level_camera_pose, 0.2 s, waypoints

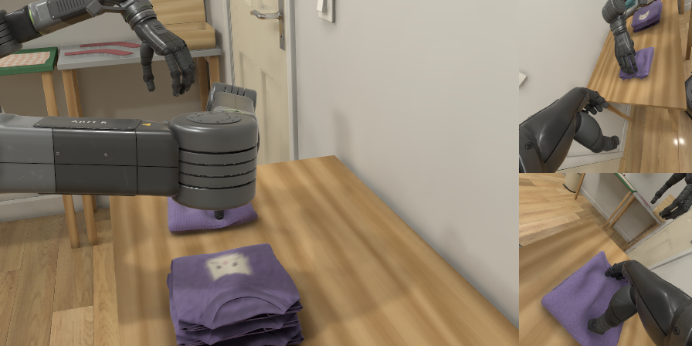R -112 469 1057, 1 100 0, -41 1 91, 95, tips 16 -8 122, 21 99 125, 4 106 125, -13 107 122, -28 104 102. L -214 326 1333, 0 100 -1, -81 0 59, 60, tips 15 -9 124, 21 -84 126, 4 -84 125, -12 -84 122, -27 -87 109. Base. Camera 489, -2 37 93, 100 5 0
R472617514501600500459501591095t500500500i500500500m500500500r500500500l500500500 L447582583500600499419500559060t500500500i500500500m500500500r500500500l500500500 B500500500

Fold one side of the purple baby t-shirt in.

R472616514501600500459501591095t499500500i500498501 Ll499500500
